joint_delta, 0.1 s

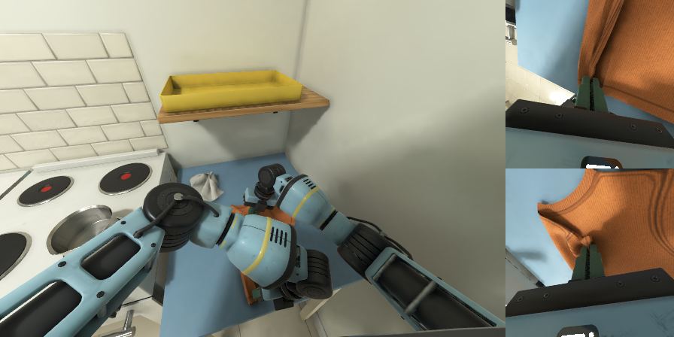R joints 69 7 -50 64 60 -88 37, 540 -16 831, -10 34 -93, 4 -94 -35, 4. L joints 97 -16 -118 88 86 -98 118, 291 -26 824, 6 54 -84, 18 -84 -52, 3. Torso joints 468. Base. Head -3 40. Camera 157 -4 1396, 76 -4 -65, -5 -100 0

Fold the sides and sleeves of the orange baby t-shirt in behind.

R500501500501500500500515 L501499501498501499498515 B500500500
